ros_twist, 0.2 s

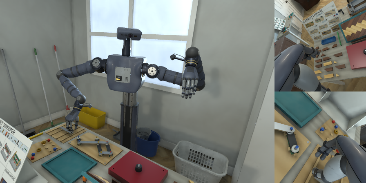R 364 -279 68, 1 0 -100, 99 -15 1, 25, tips 15 27 125, 24 67 126, 6 67 125, -10 40 66, -21 39 60. L 408 454 470, 0 0 -100, -100 0 0, 96, tips 15 12 123, 21 -106 124, 4 -106 125, -13 -107 122, -28 -104 102. Base. Camera 1260 415 718, -92 -24 -30, -27 96 6

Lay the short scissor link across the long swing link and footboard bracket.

right_twist: {linear: {x: -0.077, y: -0.212, z: 0.001}, angular: {x: -0.01, y: 0.03, z: -0.28}}
right_gripper: {position: 0.025}
right_thumb: {thumb_x: 0.000, thumb_y: 0.000, thumb_z: 0.000}
right_index: {index_x: 0.000, index_y: 0.000, index_z: 0.000}
right_middle: {middle_x: 0.000, middle_y: 0.000, middle_z: 0.000}
right_ring: {ring_x: 0.000, ring_y: 0.000, ring_z: 0.000}
right_little: {little_x: 0.000, little_y: 0.000, little_z: 0.000}
left_twist: {linear: {x: 0.000, y: 0.000, z: 0.000}, angular: {x: 0.00, y: 0.00, z: 0.00}}
left_gripper: {position: 0.096}
left_thumb: {thumb_x: 0.000, thumb_y: 0.000, thumb_z: 0.000}
left_index: {index_x: 0.000, index_y: 0.000, index_z: 0.000}
left_middle: {middle_x: 0.000, middle_y: 0.000, middle_z: 0.000}
left_ring: {ring_x: 0.000, ring_y: 0.000, ring_z: 0.000}
left_little: {little_x: 0.000, little_y: 0.000, little_z: 0.000}
cmd_vel: {linear: {x: 0.000, y: 0.000}, angular: {z: 0.00}}
